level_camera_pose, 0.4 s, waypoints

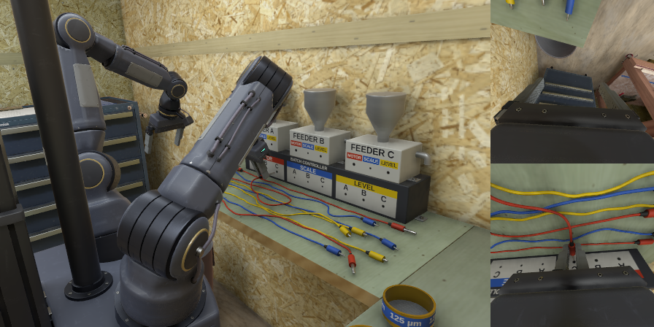R 38 363 1054, 33 91 26, -62 0 79, 12. L -295 284 1170, -32 91 28, -67 0 -75, 110. Base. Camera 1180, -1 30 96, 100 5 0
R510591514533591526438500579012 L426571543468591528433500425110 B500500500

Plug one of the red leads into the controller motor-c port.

R512590516533591526438500579000
